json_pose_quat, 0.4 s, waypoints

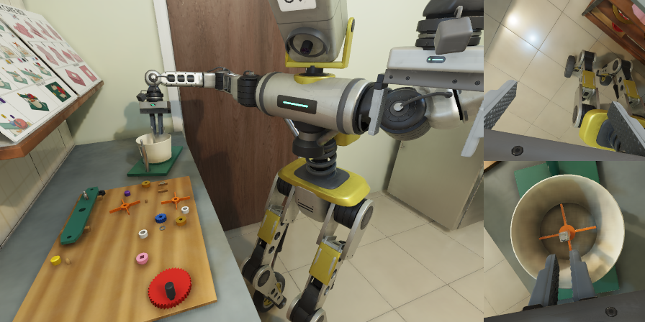R 243 -580 123, 18 19 -96, 73 -68 0, 15. L 195 281 309, 0 0 -100, 0 -100 0, 110. Base. Camera 613 359 441, -59 -67 -44, -74 67 -3
{"right": {"position": [0.243, -0.580, 0.123], "rotation": [0.052, -0.908, -0.396, -0.123], "gripper": 0.015}, "left": {"position": [0.195, 0.281, 0.309], "rotation": [0.000, -1.000, 0.000, 0.000], "gripper": 0.110}, "base": [0.000, 0.000, 0.000]}

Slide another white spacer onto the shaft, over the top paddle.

{"right": {"position": [0.224, -0.518, 0.141], "rotation": [0.062, -0.888, -0.438, -0.129], "gripper": 0.031}}
